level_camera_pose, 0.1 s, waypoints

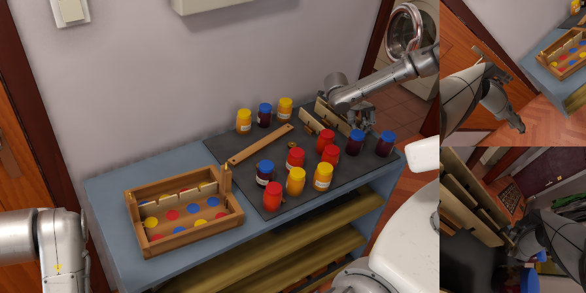R 519 892 1063, 21 93 -29, 87 -4 49, 16, tips 16 35 135, 26 67 136, 7 67 135, -11 43 71. L -316 678 426, 0 100 0, 35 0 -94, 104, tips 9 10 133, 25 -112 135, 7 -113 135, -11 -113 131. Base. Camera 944, 1 68 74, 100 -2 0
R630723516521593471587496549016t500500500i500500500m500500500r500500500 L421670357500600500535500406104t500500500i500500500m500500500r500500500 B500500500

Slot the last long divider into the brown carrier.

R629723518517593468587501549016t500499500i500499500m500501500
